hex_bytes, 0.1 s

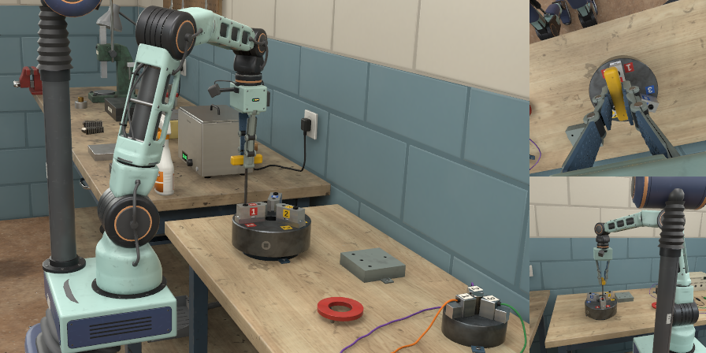R -32 443 1756, 0 100 1, -39 -1 92, 16. Base. Camera 690, 1 27 96, 100 -3 0

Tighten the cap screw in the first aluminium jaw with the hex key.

8018028167FF8017EDFFE800800800
